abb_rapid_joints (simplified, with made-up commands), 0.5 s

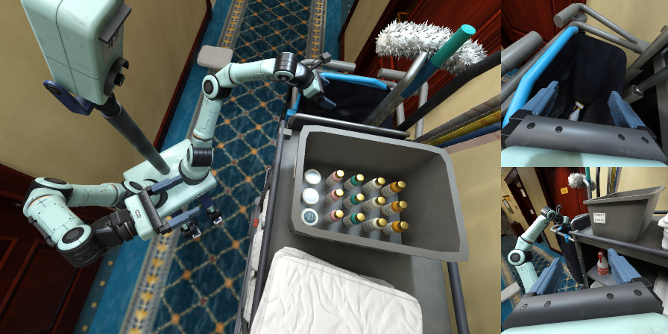R joints -17 -7 17 78 48 69 117, 230 44 1418, 5 98 -18, 100 -4 3, 84. L joints -25 -31 -30 69 115 -72 25, 143 646 1318, 41 70 -58, 86 -50 1, 94. Torso joints 290. Camera 428 67 1956, -30 26 -92, 57 82 5
T_ROB_R: MoveAbsJ [-16.9,-7.2,17.5,77.7,48.1,69.0,117.2], v10, fine, tool0;
T_ROB_R: g_MoveTo 83.6;
T_ROB_L: MoveAbsJ [-24.6,-31.4,-29.6,68.6,115.0,-72.0,25.2], v10, fine, tool0;
T_ROB_L: g_MoveTo 94.0;
Set_torso [289.6];

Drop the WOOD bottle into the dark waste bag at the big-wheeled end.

T_ROB_L: MoveAbsJ [-15.6,-30.5,-9.5,59.8,112.4,-83.3,22.0], v300, fine, tool0;
